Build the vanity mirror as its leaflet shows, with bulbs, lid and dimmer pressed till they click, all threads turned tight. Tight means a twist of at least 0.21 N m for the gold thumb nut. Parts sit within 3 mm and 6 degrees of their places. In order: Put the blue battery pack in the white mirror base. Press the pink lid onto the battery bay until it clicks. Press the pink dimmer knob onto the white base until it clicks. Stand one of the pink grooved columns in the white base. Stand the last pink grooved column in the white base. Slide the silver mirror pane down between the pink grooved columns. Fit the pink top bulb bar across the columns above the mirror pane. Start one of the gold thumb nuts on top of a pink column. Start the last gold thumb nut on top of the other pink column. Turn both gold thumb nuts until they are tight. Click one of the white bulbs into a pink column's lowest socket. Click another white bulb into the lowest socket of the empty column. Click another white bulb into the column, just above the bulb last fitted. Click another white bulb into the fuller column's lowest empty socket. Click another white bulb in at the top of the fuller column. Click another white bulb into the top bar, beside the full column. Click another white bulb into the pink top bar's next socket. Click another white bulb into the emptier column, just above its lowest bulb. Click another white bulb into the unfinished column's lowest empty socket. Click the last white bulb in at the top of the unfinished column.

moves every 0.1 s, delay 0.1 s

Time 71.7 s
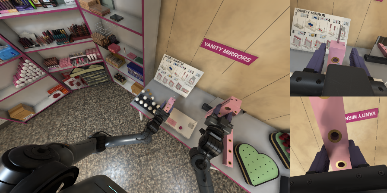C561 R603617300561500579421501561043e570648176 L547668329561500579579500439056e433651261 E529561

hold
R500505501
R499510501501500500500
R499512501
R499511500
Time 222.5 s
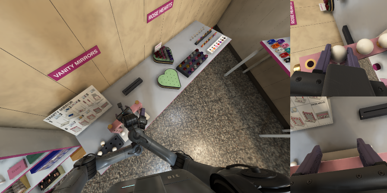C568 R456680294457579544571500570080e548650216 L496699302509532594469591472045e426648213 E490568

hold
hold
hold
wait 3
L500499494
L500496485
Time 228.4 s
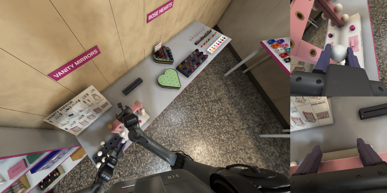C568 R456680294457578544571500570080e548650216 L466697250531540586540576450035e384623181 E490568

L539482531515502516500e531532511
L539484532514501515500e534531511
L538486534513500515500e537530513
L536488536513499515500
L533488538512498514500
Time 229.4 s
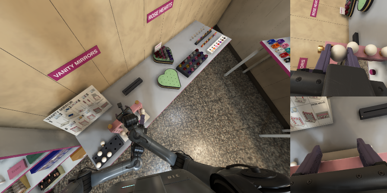C568 R456680294457578544571500570080e548650216 L498684291512510599497599490035e426649200 E490568

L506496523504498504500
L503499506501499501500
hold
hold
L497501502500501500500
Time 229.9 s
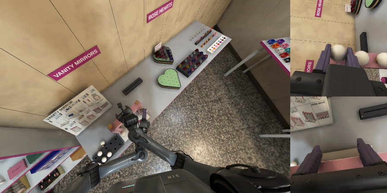C568 R456680294457578544571500570080e548650216 L500682298509507599494600494035e431650204 E490568

L494501505500502500500
L493501507500503500500
L494501506
L497500503500501500500
L500500500
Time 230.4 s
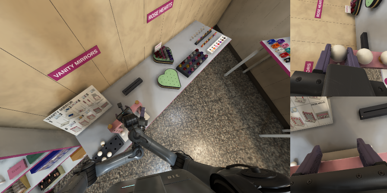C568 R456680294457578544571500570080e548650216 L497682301512507599494600494035e426649206 E490568

hold
L501501499
L500501500
R504504496 L495501505
L489501511
R505504495 L489500511
R506505494e501500493 L486500514
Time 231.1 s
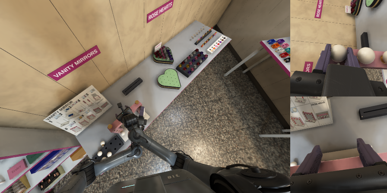C568 R456680295456578545571500570080e548649216 L495683302514507599494600494035e424648207 E490568

Re501500492 L485500515
L487501513
R506505495 L491501509
R505505496e508502505 L496501504
R504505496 L499501500
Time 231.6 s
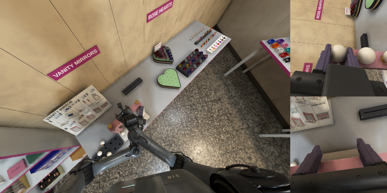C568 R456680294456578545571500570080e548649215 L495683302515507599494600494035e423648206 E490568

R503505497 L502501497
L503501497
hold
hold
L503501496500500500513
hold
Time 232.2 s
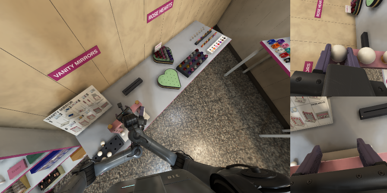C568 R456680294457579544571500570080e548650216 L495683302513507599494600494035e425649206 E490568

hold
hold
hold
hold
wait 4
L500500494
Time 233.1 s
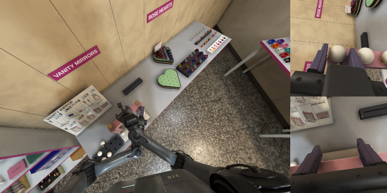C568 R456680294457579544571500570080e548650216 L496683301513507599494600494048e425649206 E490568

L499499486
L498499479
L498499476
L495505471496503500503e482495489
L491514463490508499500e464488488
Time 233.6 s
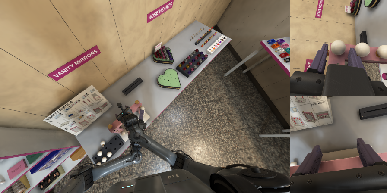C568 R456680294457579544571500570080e548650216 L494683290515509598494599492048e420648200 E490568

L486521458485512498500
L483525455482515498500
L479524456481515498500
L476523458480515498500
L474523460480516498500
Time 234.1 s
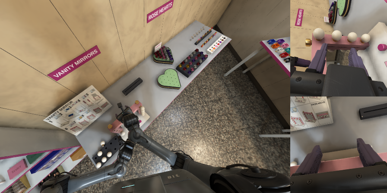C568 R456680294457579544571500570080e548650216 L484695267539539583491592461051e392633194 E490568

L469523462479516498500
L467522463479516498500
L464520465479516499500
L462520466478516499500
L460519468478516499500
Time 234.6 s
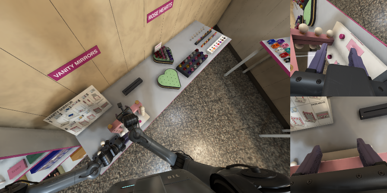C568 R456680294457579544571500570080e548650216 L464707247560564548477571433051e372609195 E490568

L458518470478516500500e485471511
L456517472478516500500e490478513
L456517473479515500500e495487513
L455517473479515501500
L454516474479515501500
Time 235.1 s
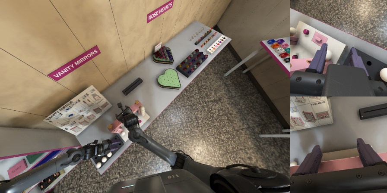C568 R456680294457579544571500570080e548650216 L442715233567574506458544420051e367599201 E490568

L454515476480514501500
L454515476480514502500
L453515477480514502500
L455514479481513502500
L459513480483512502500
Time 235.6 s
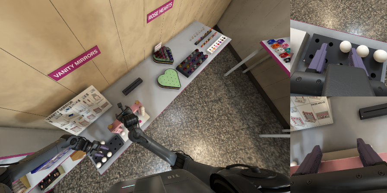C568 R456680294457579544571500570080e548650216 L416723219561570462437512423051e372606216 E490568

L470509486488510502500
L487505495494505501500
L498502499
hold
L501501500
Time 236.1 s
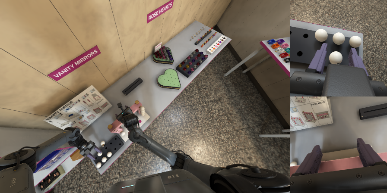C568 R456680294457579544571500570080e548650216 L406726214554564445429500429051e378611224 E490568

L501507501500501500496
L501519500
L502526499
L502527498
L501521499
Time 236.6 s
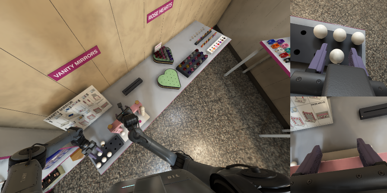C568 R456680294457579544571500570080e548650216 L406734214554564445429500430047e387620229 E490568

L501512499
L500505499501500501460
L501502500501500501460
L501500500500500500490
L501500499500500500490
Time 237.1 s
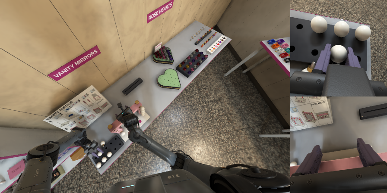C568 R456680294457579544571500570080e548650216 L406738214554564445429500430036e390623229 E490568

L501501499500500500490
L500501498500500500490
hold
hold
L501493499
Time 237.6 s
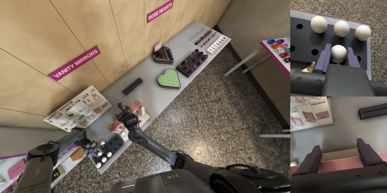C568 R456680294457579544571500570080e548650216 L406738214554564445429500430035e390623229 E490568

L501480499
L510476506505496498500
L528481520514489494500e464470468
L542485530521485492500e468473460
L547484533524483492500
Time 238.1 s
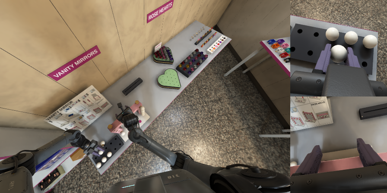C568 R456680294457579544571500570080e548650216 L416728222563569465439518423035e374609216 E490568

L549483531524482492500
L549481530523481492500
L549480529523481492500
L549480527522482493500
L549479525521482494500
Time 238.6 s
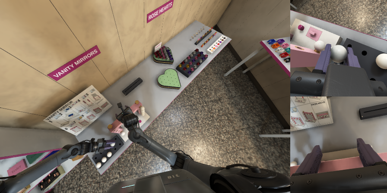C568 R456680294457579544571500570080e548650216 L444717241575562523473561426035e369604198 E490568

L548478524521481494500
L547477524522481494500
L546476524522481495500
L545475524521480495500e527536487
L544474525521479496500e535542488
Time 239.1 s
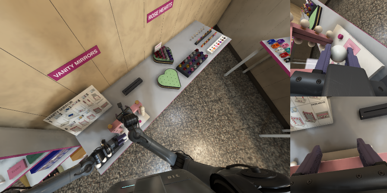C568 R456680294457579544571500570080e548650216 L466704254565540564500585448035e378617189 E490568

L541474527521479497500
L538473529522478498500
L532472531522477499500
L525473534521476500500
L515475536520476501500
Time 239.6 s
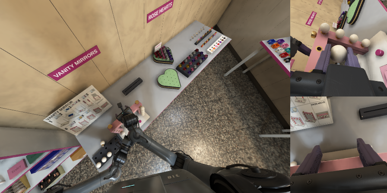C568 R456680294457579544571500570080e548650216 L485688273528501596516599494035e406641183 E490568

L506477537518478503500
L500484528512484503500
L500493512506492501500
L501499501
hold
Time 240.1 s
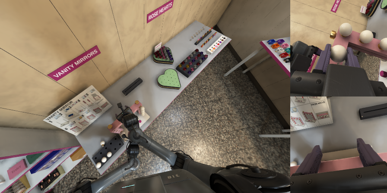C568 R456680294457579544571500570080e548650216 L485682283509486599512598512035e426649186 E490568

hold
L497501502
L494501506
L493500508
L494500507
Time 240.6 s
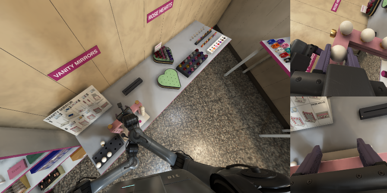C568 R456680294457579544571500570080e548650216 L483682286509487599512598512035e424648187 E490568

L497500504
hold
L501501499
hold
L500501500
R504504496 L495500505
L489500510
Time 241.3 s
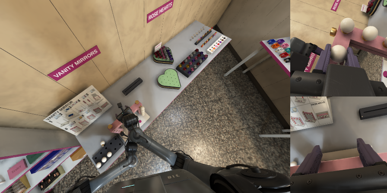C568 R456680294457579544571500570080e548650216 L481682287509487599513598512035e423648188 E490568

R505504495 L489500511
R506504494e501500493 L486500514
L485500514
R506505494 L487500513
R505505495 L491500509
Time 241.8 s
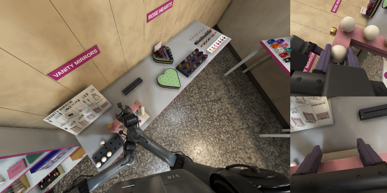C568 R456680295456578545571500570080e547649215 L480682288512486598513598512035e421647189 E490568

R505505496e507502504 L496500504
R504505496e507502505 L499500501
R503505497 L502500498
L503500498
hold
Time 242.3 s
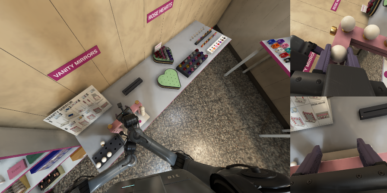C568 R456680294457579544571500570080e548650216 L480682288509487599513598512035e423648188 E490568

hold
L503500498500500501513
hold
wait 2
L503500497
hold
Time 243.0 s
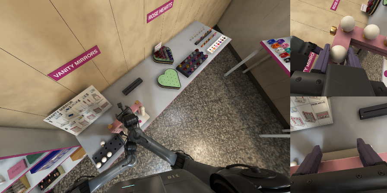C568 R456680294457579544571500570080e548650216 L481682288509487599512599512048e423648187 E490568

hold
hold
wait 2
L500501494
L499502485e498499496
L499504479
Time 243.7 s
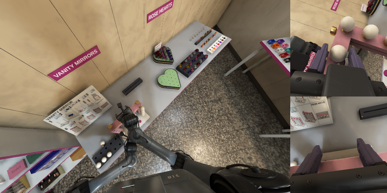C568 R456680294457579544571500570080e548650216 L480682285509487599512599512048e422648186 E490568

L500504477
L494508472497502496503
L485516466490506489500
L477522462485509484500
L473523461484509482500
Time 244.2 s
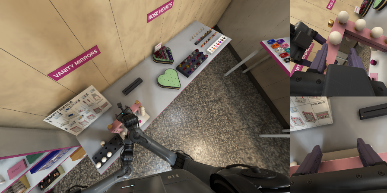C568 R456680294457579544571500570080e548650216 L474689269515498599526596497051e411642177 E490568

L471521460483508482500
L470520460482507483500
L469520461481506483500
L468520462480506483500
L467520463479505484500e465466501
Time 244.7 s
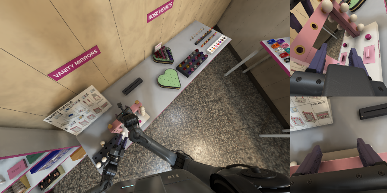C568 R456680294457579544571500570080e548650216 L457700247532524592553575461051e390625170 E490568

L467520463479503484500e469467503
L467521463478502484500
L467523463477502485500
L467526465476501486500
L468529466474501487500
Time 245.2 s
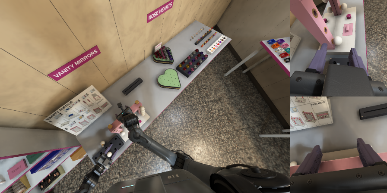C568 R456680294457579544571500570080e548650216 L438712227546549574568535435051e376609172 E490568

L470531469475501489500
L474532473477500490500
L483526481482500493500
L493512492491500497500
hold
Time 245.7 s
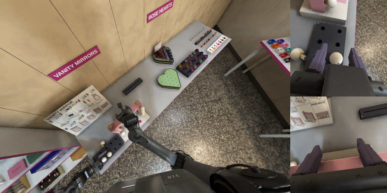C568 R456680294457579544571500570080e548650216 L426726216555564554570499429051e373605175 E490568

hold
L501500499
L501507499500500501496
L502519499
L502526499
L502526499
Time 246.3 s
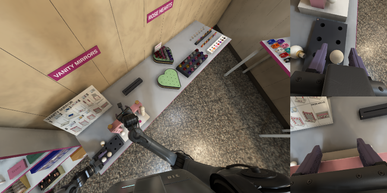C568 R456680294457579544571500570080e548650216 L426731216555564554570500429051e376611175 E490568

L501520499500500500500
L501512499
L500505499500500500460
L500501499500500500460
L500500499500500501490
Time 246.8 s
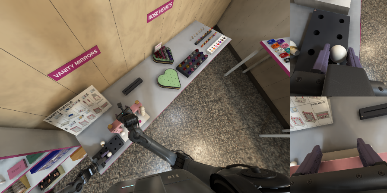C568 R456680294457579544571500570080e548650216 L426738216555564554570500429036e380616175 E490568

L501500499500500501490
L501500498500500500490
L501500498500500499490
hold
hold
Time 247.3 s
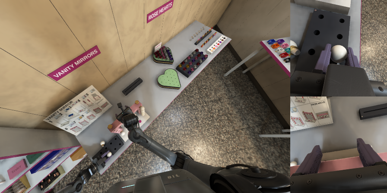C568 R456680294457579544571500570080e548650216 L426738216555564554570500429035e380616175 E490568

L501493499
L501480499
L505469502504501503500
L514462506513503508500
L523459511519504511500
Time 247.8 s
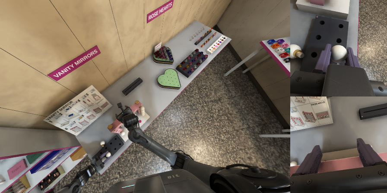C568 R456680294457579544571500570080e548650216 L428728217553563556569506428035e375608173 E490568

L528460515521504513500e497494497
L530463519522504514500
L533466522522503514500
L535469523521502515500
L535471526521501516500
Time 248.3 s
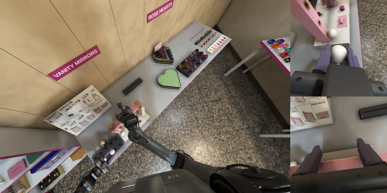C568 R456680294457579544571500570080e548650216 L443707227543549576556551435035e376609171 E490568

L534473528521500516500
L533475530521499517500
L532476533520498518500
L530477536520497518500
L527479538520495519500
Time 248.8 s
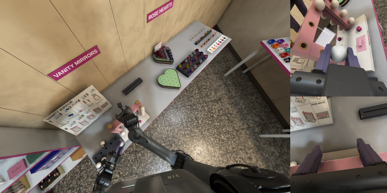C568 R456680294457579544571500570080e548650216 L461693245529528592534587463035e390625169 E490568

L523480540519494520500
L517482541518493519500e535530515
L509484540516492517500e531526518
L504489529512494513500
L501496513505497506500
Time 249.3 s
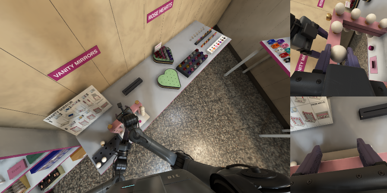C568 R456680294457579544571500570080e548650216 L470683267511502599503600497035e407640176 E490568

hold
hold
hold
L499500501
L497500504
L495501505
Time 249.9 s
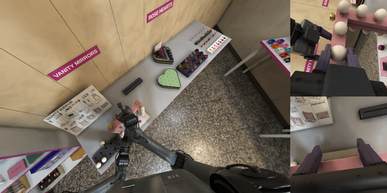C568 R456680294457579544571500570080e548650216 L470682269509500600500600500035e407640176 E490568

L495501505
L496501505
L497501504
L498500502
L500500500
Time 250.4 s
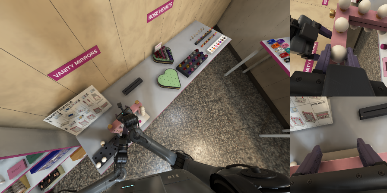C568 R456680294457579544571500570080e548650216 L467682272509500600500600500035e406639178 E490568

hold
hold
R504505496 L495500505
L489500511
R505505495 L489500512
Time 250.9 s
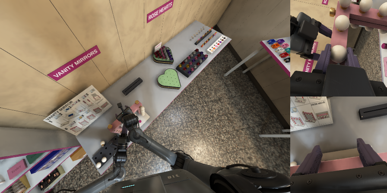C568 R456680295456578545571500570080e548650216 L465682274511500599500600500035e404639178 E490568

R506505494e500499491 L487500514
hold
R506505494
R505505495 L492500509
R504505496e507502503 L496501505
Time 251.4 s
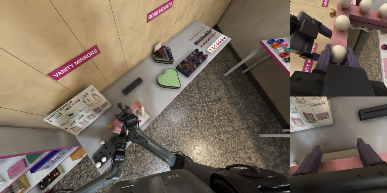C568 R456680294456578545571500570080e547649215 L465682274512500599501600500035e403638179 E490568

L500501501
R503505497 L503500498
hold
hold
L503500498501500501513
hold
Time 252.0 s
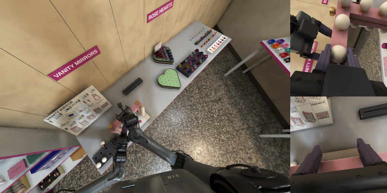C568 R456680294457579544571500570080e548650216 L465682273509501600500600499035e405639178 E490568

hold
hold
hold
hold
L501501499500500500500
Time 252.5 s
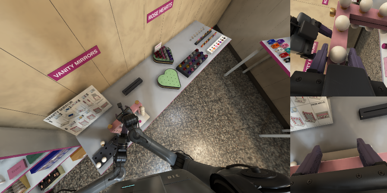C568 R456680294457579544571500570080e548650216 L466682273509500600500600500048e406639178 E490568

hold
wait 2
L501500497
L500500489
L499500481
L499501477
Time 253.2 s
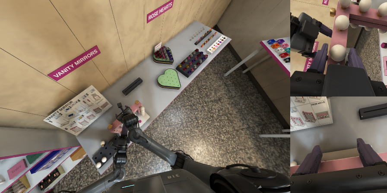C568 R456680294457579544571500570080e548650216 L466682269509500600500600500048e405638175 E490568

L498503475498501500503
L493516472490505502500
L487529470480510504500e464475498
L482535470476513506500e456467505
L480535470475514507500e456464509
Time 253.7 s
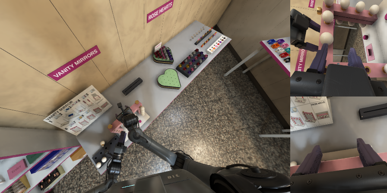C568 R456680294457579544571500570080e548650216 L460693254521525594493597476051e391628173 E490568

L476534473476515507500
L472533476476517507500
L467531480477518508500
L463529483478519509500
L460527488478519510500
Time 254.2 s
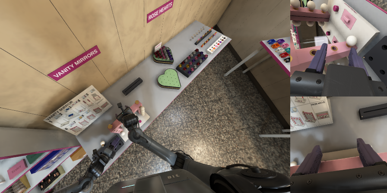C568 R456680294457579544571500570080e548650216 L443710242540566564466575444051e372606181 E490568

L456525492478519511500
L454523495478519512500
L455521497478519512500
L459520498478519512500
L463519498478518511500
